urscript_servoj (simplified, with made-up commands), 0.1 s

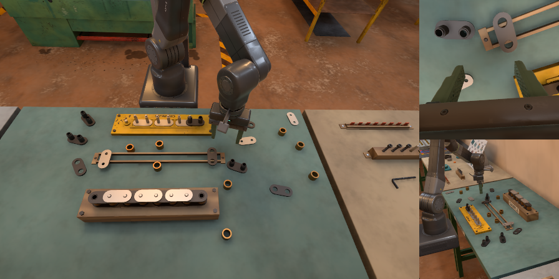R joints -40 29 96 0 55 54, 433 226 97, 0 -1 -100, -25 -97 1, 69. Torso joints 441. Base. Camera 837 140 626, -60 5 -80, 2 100 5
servoj([-0.6948, 0.5123, 1.6786, -0.0020, 0.9562, 0.9477])
rq_move(95)
set_torso([0.441])
set_base([0.000, 0.000, 0.0000])

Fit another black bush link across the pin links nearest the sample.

servoj([-0.6898, 0.6099, 1.5347, 0.0021, 1.0002, 1.0150])
